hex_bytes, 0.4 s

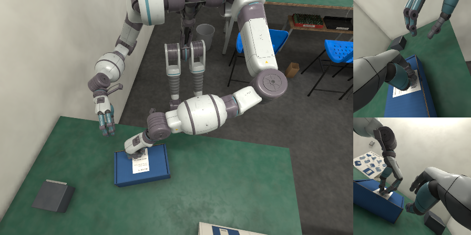R -320 762 378, 18 69 -70, 17 -72 -67, 43, tips 22 26 153, 30 89 154, 6 90 155. L -193 833 296, 1 100 -1, 94 -1 34, 0, tips 19 -52 152, 31 -62 154, 5 -64 154. Base. Camera 930, -2 86 50, 100 2 0

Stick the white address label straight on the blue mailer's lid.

800800800800800800A3B8008008008008008008008008007F98167177F97F178EFFF8266E07837F28C07A180786E7C6800800800
